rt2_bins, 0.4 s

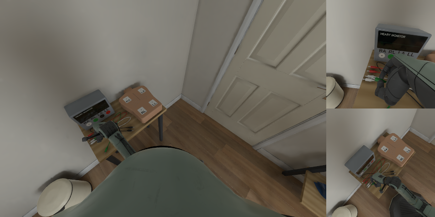R 390 422 54, -26 38 -89, 87 49 -5, 0, tips 22 43 129, 25 67 131, 8 54 76, -14 51 67. Base. Camera 104 -2 749, 60 -2 -80, -3 -100 0

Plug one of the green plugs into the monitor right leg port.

0 161 134 127 126 124 41 254 128 128 128 128 128 128 128 128 128 128 128 128 128 128 128
